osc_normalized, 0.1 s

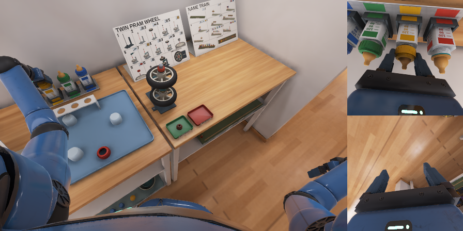R 366 -642 711, 0 0 -100, 0 100 0, 94. L 599 727 905, 48 30 -82, -53 85 0, 53. Base. Head 7 55. Camera 102 9 1448, 57 7 -82, 12 -99 0

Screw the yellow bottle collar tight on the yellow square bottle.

[0.000, 0.000, 0.000, 0.000, 0.000, 0.000, -1.00, -0.002, 0.002, -0.001, -0.006, -0.002, -0.271, 0.02, 0.000, 0.000, 0.000, 0.000, 0.000]
